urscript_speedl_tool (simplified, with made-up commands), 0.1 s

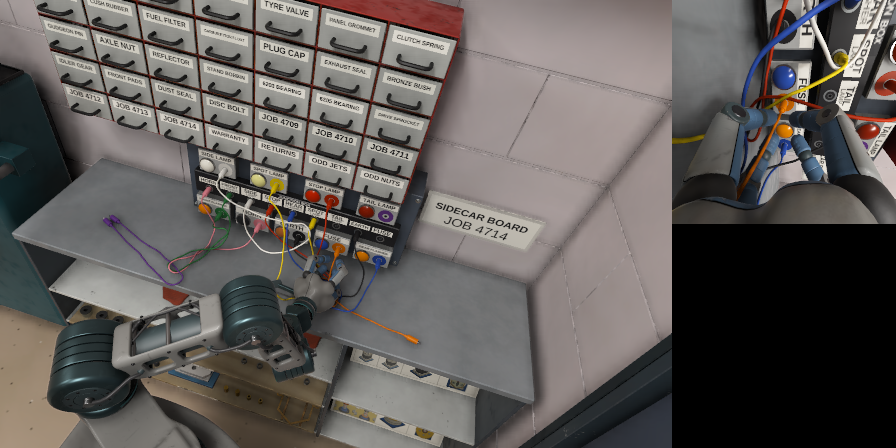R 111 877 722, 38 16 91, 69 -71 -16, 34, tips 0 -26 157, 22 0 157, 0 27 158, -22 0 157. Base. Camera 1644, 10 70 71, 99 -14 0

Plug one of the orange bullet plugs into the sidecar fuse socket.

speedl(in_tool([-0.026, 0.051, -0.215, 0.03, -0.18, 0.27]), a=5)
rq_move(201)
set_thumb([0.000, 0.000, 0.000])
set_index([0.000, 0.000, 0.000])
set_middle([0.000, 0.000, 0.000])
set_ring([0.000, 0.000, 0.000])
set_base([0.000, 0.000, 0.00])
